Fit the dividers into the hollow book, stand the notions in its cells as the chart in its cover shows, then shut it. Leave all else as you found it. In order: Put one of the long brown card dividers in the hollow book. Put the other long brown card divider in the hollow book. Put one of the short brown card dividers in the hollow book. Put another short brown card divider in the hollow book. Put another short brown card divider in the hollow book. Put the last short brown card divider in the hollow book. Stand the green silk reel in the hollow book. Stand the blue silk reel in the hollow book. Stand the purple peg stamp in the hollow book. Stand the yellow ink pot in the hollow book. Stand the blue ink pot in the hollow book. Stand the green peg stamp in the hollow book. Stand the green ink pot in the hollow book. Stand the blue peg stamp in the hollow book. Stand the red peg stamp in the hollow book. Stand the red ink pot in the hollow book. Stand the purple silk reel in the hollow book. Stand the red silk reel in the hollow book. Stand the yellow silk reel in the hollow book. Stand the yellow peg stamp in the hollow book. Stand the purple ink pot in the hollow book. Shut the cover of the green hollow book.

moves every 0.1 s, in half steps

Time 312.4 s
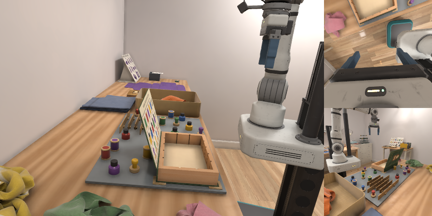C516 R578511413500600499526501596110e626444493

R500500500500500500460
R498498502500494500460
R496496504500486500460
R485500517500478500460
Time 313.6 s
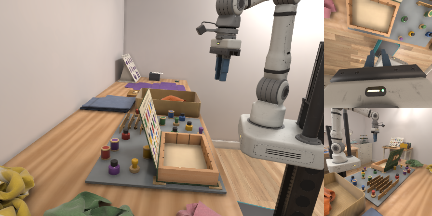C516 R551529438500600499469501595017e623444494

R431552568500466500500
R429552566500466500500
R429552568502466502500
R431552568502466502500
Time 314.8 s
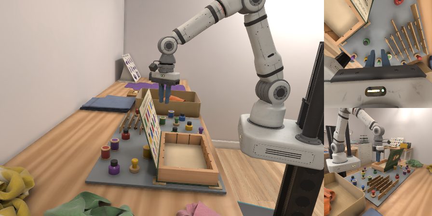C516 R506563482501600499412501548017e586455493

R431554566500466502500
R431554566500466502500
R435558564500464500500
R445558553502464500500
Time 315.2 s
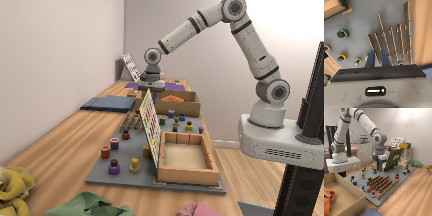C516 R492575495501600499403501523017e571464498

R456556540502466502500
R473546523500472502500
R489532513500480502500
R496518504500488502500
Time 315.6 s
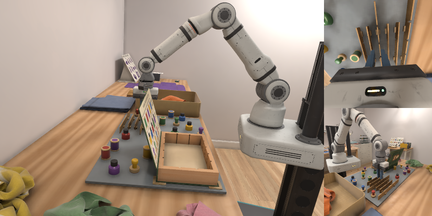C516 R487584500500600500400500505017e563471501

R500506500500494500500
hold
hold
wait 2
R494510504500500502500
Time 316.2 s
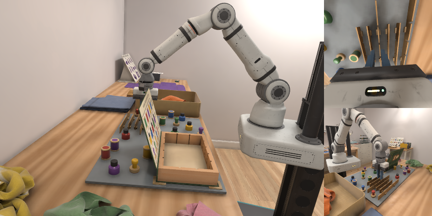C516 R487585500500600500400500503017e562471501

R490524509
R492538506
R496542502
R500534500
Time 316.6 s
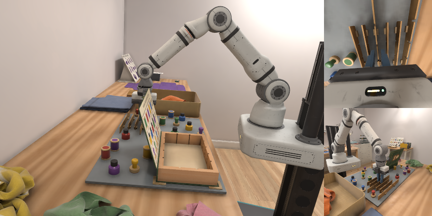C516 R485592501499600500400499503017e558475501

R502524500
hold
R500504500
R500500500
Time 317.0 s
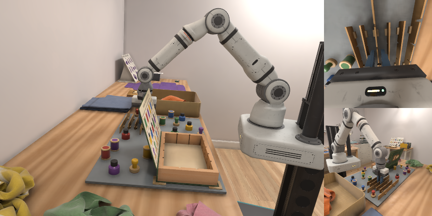C516 R485595501499600500400499503017e557477501

hold
hold
hold
R500500500498500500483
hold
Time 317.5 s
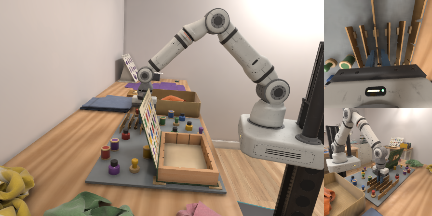C516 R485595501499600499400499503017e557476501

hold
hold
hold
hold
R500488500
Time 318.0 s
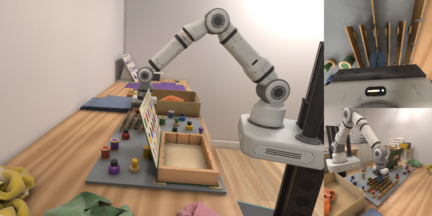C516 R485595501499600499400499503002e557477502

R500466500
R500448500
R502444500
R520452497
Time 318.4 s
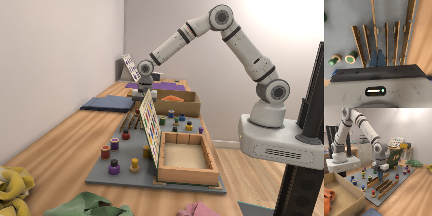C516 R485586501499600499400499503002e561472501

R548462493
R574470492
R588478495500498500500
R585484481
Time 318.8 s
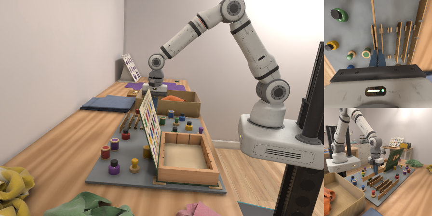C516 R499580500499600499400499503002e573463501

R571488450
R554490421
R541494406502500498500
R533496398
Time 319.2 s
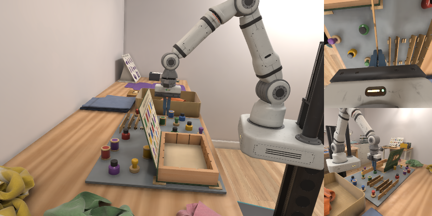C516 R512577486499600500400499502002e582457495

R524498395
R520500395
R518502395
R516502395
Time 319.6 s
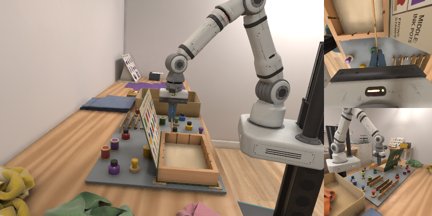C516 R517577463499600500400499502002e584457485

R514502393498502500500
R512504393
R512506393
R511508397500500500500
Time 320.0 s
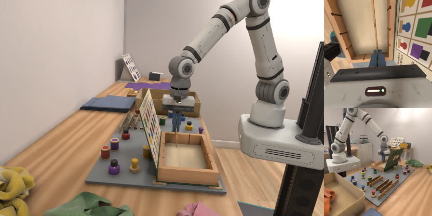C516 R520578440500600500400500503002e583460475

R509510403
R508514419
R505516446
R502514470
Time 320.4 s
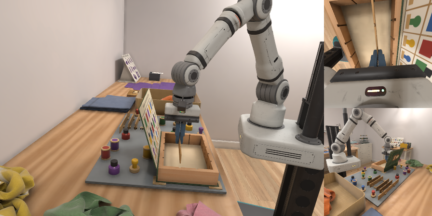C516 R522581422500600500400500503002e581465465

hold
hold
hold
hold
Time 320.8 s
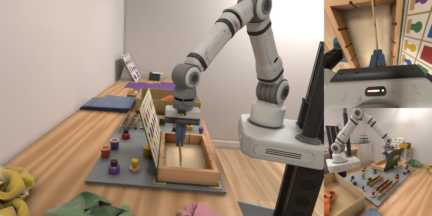C516 R522582421500600500400500503002e581465464

R498502504
R496502506498500500500
R498502506
hold
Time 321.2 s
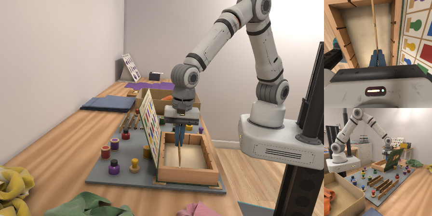C516 R522583422500600499400500503002e581465465

R500500500
hold
hold
R502504500
R502510500
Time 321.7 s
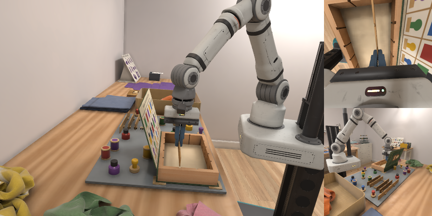C516 R522583422499600499400500503002e581465465

R500516500
R500518500
hold
hold
